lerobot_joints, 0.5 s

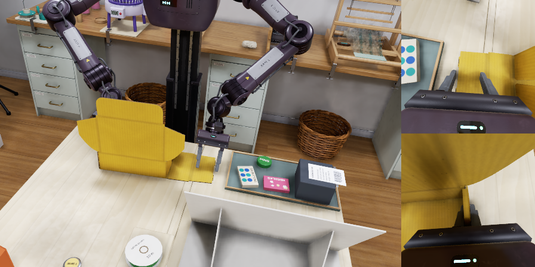R joints 59 37 -97 85 -32 -40 116, 565 -151 24, 51 1 -86, 2 -100 1, 9. L joints 58 50 -102 95 -20 -38 115, 518 204 18, 54 -5 -84, 3 -100 7, 56. Torso joints 908. Base. Camera 1446 262 804, -81 -8 -57, -15 99 8
{"right_j1.pos": 59.2, "right_j2.pos": 37.3, "right_j3.pos": -96.7, "right_j4.pos": 84.6, "right_j5.pos": -31.9, "right_j6.pos": -39.6, "right_j7.pos": 116.3, "right_grip.pos": 8, "left_j1.pos": 57.8, "left_j2.pos": 50.2, "left_j3.pos": -102.3, "left_j4.pos": 95.5, "left_j5.pos": -19.5, "left_j6.pos": -38.1, "left_j7.pos": 114.9, "left_grip.pos": 51, "t1.pos": 907.7, "forward.pos": 0.0, "left.pos": 0.0, "turn_left.pos": 0.0}

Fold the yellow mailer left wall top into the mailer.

{"right_j1.pos": 58.8, "right_j2.pos": 37.1, "right_j3.pos": -97.7, "right_j4.pos": 84.0, "right_j5.pos": -29.1, "right_j6.pos": -39.7, "right_j7.pos": 115.2, "right_grip.pos": 7, "left_j1.pos": 57.6, "left_j2.pos": 48.8, "left_j3.pos": -101.3, "left_j4.pos": 95.6, "left_j5.pos": -21.1, "left_j6.pos": -39.0, "left_j7.pos": 115.9, "left_grip.pos": 51, "t1.pos": 906.8, "forward.pos": -0.2, "left.pos": 0.0, "turn_left.pos": 0.0}
